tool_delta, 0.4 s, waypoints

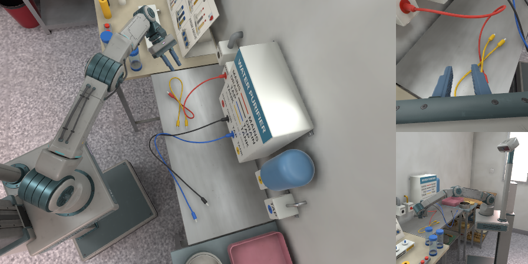R -13 881 616, 57 61 -55, -70 1 -71, 31. Base. Camera 1033, 9 94 33, 99 -10 0

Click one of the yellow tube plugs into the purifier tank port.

R531564628457503532500 B500500500
